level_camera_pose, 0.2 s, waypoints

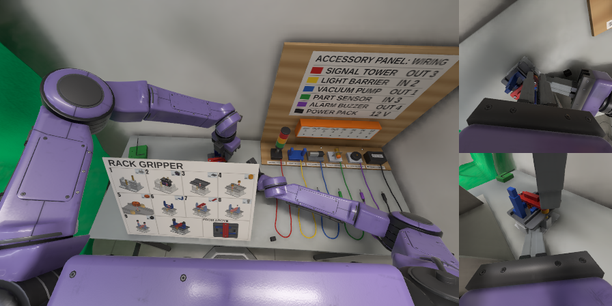R -5 667 335, -76 42 49, 54 0 84, 0. L -12 613 380, 0 100 0, 75 0 -66, 11. Base. Head 1 58. Camera 1538, 0 84 54, 100 0 0
R499667334424542549554500584000 L497653345500600500575500434011 B500500500 E500500

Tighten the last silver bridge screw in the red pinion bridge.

R499668334424543549554500584000 L497653345500600500581500441000
